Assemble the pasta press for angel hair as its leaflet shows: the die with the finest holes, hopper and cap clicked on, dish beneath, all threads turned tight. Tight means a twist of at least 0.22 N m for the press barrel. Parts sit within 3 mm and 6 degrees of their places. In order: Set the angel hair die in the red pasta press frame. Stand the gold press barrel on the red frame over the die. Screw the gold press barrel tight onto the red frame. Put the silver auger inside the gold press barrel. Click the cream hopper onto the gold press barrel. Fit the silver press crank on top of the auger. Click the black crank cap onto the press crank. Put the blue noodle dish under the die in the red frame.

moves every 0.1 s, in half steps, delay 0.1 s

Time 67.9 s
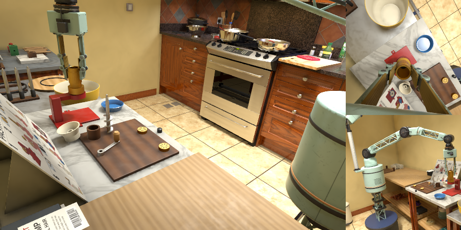C525 R400572495500600500599500489051e505459450

R497500497499534501500
R497500497499530501500
R497500497499530501500
R497500497500530500500
R496500499500530500500
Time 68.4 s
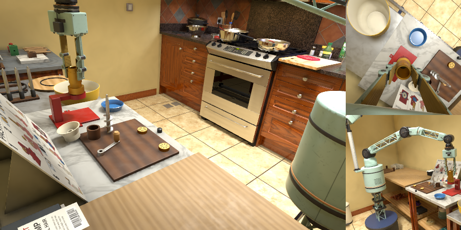C525 R400572495500600500590500457051e505459450

R496500499500530500500
R496500499499530501500
R497500497499530501500
R497500500499532501500
R497500500500534500500
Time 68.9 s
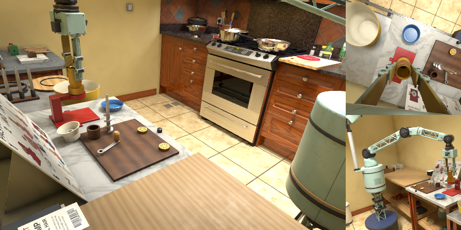C525 R400573494500600500576500435050e505459449

R497500500500532500500
R500500500500498500500
hold
hold
hold
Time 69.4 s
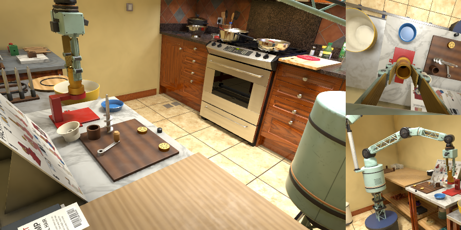C525 R400573494501600499569499427051e505460450

R500500500
hold
R500500500501502501500
R500500500501506501500
R500500500501508501500
hold
